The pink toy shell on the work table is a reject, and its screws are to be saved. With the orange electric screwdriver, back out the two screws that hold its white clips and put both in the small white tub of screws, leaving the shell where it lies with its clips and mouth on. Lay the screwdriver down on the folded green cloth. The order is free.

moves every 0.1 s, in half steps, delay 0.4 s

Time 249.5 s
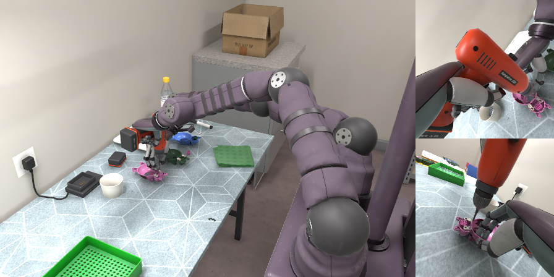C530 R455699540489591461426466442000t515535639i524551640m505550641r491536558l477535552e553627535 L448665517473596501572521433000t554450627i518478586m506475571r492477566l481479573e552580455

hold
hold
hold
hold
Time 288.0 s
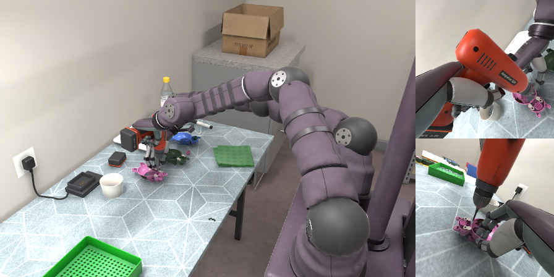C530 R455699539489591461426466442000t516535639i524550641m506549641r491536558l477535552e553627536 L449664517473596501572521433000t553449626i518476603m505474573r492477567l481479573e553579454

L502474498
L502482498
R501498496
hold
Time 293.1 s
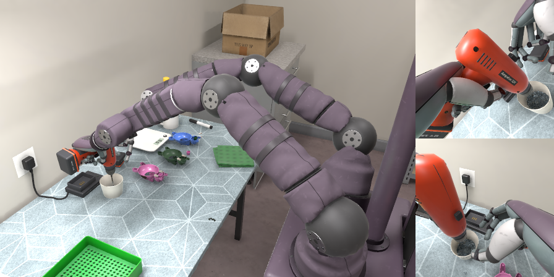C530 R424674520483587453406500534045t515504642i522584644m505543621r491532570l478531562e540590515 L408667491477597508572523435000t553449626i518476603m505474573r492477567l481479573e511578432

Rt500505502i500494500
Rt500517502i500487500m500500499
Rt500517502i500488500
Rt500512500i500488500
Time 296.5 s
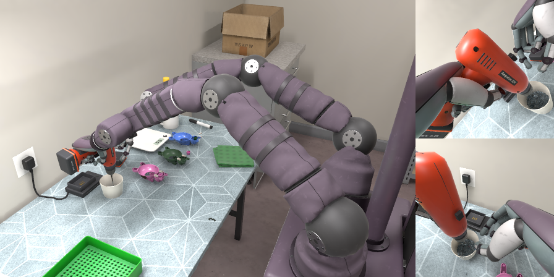C530 R424675519483587453406500534005t515526639i515557641m507535580r491532570l478532562e539591515 L408667491477597508572523435000t553449626i518476603m505474573r492477567l481479573e511578432

R496518486
R496516486
R496516486
R496516484
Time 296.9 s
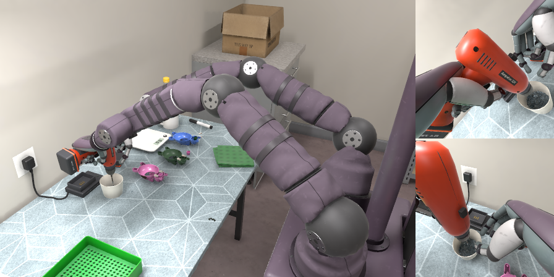C530 R423678518483586453406500534005t515526639i515557641m507535580r491532570l478532562e538592514 L408667491477597508572523435000t553449626i518476603m505474573r492477567l481479573e511578432

R496518484
R496518484
R496516484
R496514486
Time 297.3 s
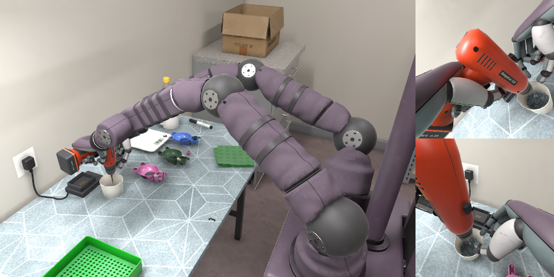C530 R422681516483586453406500534005t515526639i515557641m507535580r491532570l478532562e537593513 L408667491477597508572523435000t553449626i518476603m505474573r492477567l481479573e511578432

R496512486
R499510490
R499508492
hold
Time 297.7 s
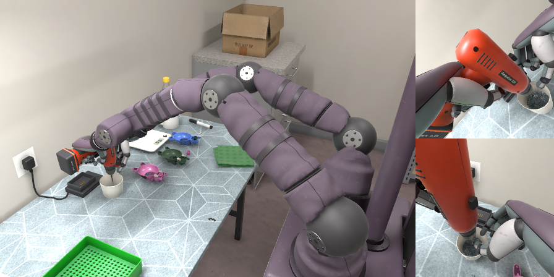C530 R421684514483587453406500534005t515526639i515557641m507535580r491532570l478532562e536595512 L408667491477597508572523435000t553449626i518476603m505474573r492477567l481479573e511578432

hold
hold
hold
R501500496
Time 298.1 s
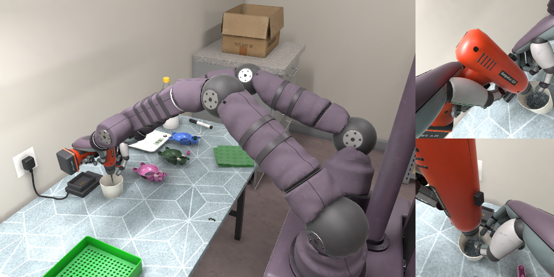C530 R421686512483587453406500534005t515526639i515557641m507535580r491532570l478532562e535596511 L408667491477597508572523435000t553449626i518476603m505474573r492477567l481479573e511578432

R501502492
R500508486
R498510482
R498514482
R498514484
R498514488
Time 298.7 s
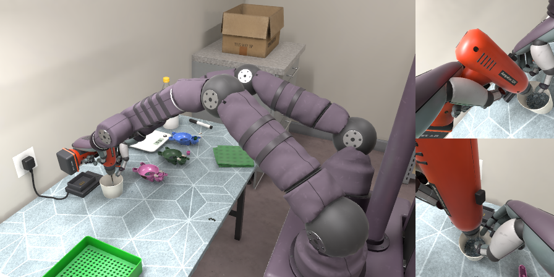C530 R420686512483587453406500534005t515526639i515557641m507535580r491532570l478532562e535597511 L408667491477597508572523435000t553449626i518476603m505474573r492477567l481479573e511578432

R499514492
R501512496
R502508498
R502504500
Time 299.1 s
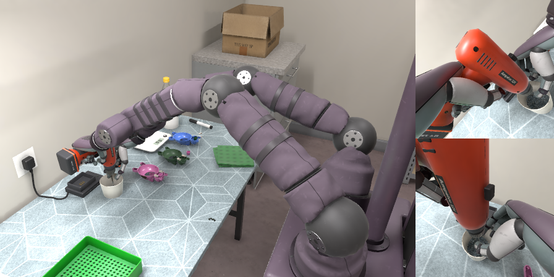C530 R420689509483587453406500534005t515526639i515557641m507535580r491532570l478532562e534598510 L408667491477597508572523435000t553449626i518476603m505474573r492477567l481479573e511578432

hold
hold
R502498498
hold
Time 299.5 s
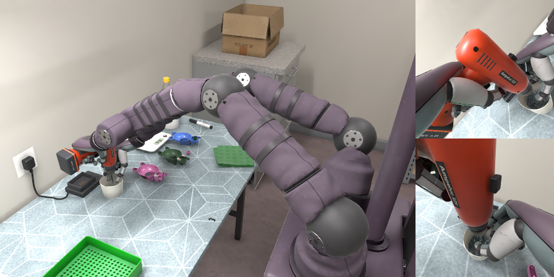C530 R420691509483587453406500534005t515526639i515557641m507535580r491532570l478532562e533599510 L408667491477597508572523435000t553449626i518476603m505474573r492477567l481479573e511578432

hold
Rt500505500i500495500
hold
Ri500495500
Ri500496499m500500499
Rt501509497i502489495m500500497r500500498l500500498
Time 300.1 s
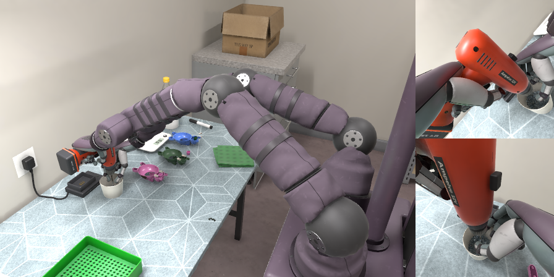C530 R419691509483587453406500534005t515527639i515557641m507535580r491532570l478532562e533600510 L408667491477597508572523435000t553449626i518476603m505474573r492477567l481479573e511578432

Rt500502499i500496498m500500499r500499500l500499500
Rt500507498i501491497m500500498r500500498l500500498
Rt501512497i502487495m500500496r500500496l500501497
Rt501513496i502487494l500501497
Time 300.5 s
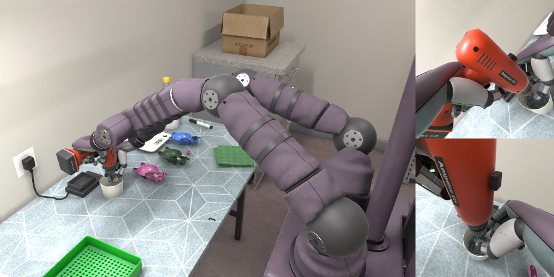C530 R419691509483587453406500534000t515531639i515551640m507535580r491532570l478532562e533600510 L408667491477597508572523435000t553449626i518476603m505474573r492477567l481479573e511578432

Rt501511497i502488495m500500496r500501496l500501497
Rt501504499i501495498m500500496r500501497l500501497
Rt500501500i500499500r500501497
Rm500501497r500501498l500501498
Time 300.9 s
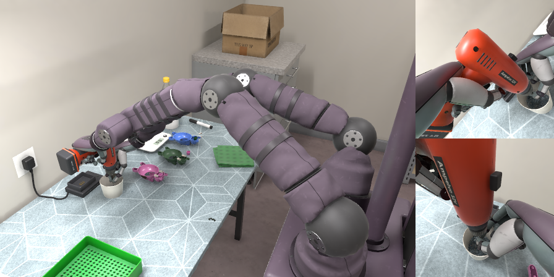C530 R419691509483587453406500534000t515534639i516548640m507535576r491532566l478532559e533600510 L408667491477597508572522435000t553449626i518476603m505474573r492477567l481479573e511578432

Ri500498499
Rt500501500m499500500r500501501l500500501
Ri500499499m499499502r500500502l500499502
Rt501500500m500499503r500499503l500499503 L502490498
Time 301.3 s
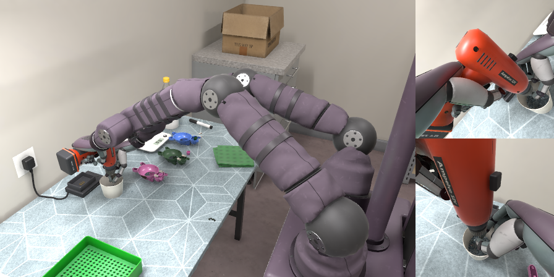C530 R419691509483587453406500534000t515533639i515548640m507536571r491533562l478533556e533600510 L408667491477597508572522435000t553449626i518476603m505474573r492477567l481479573e511578432

Rt500499500m500499504r500499503
Ri500499500r500499503l500499502 L502488498
Rt500501500 L502488498
Rt500503499i501497499 L502486498
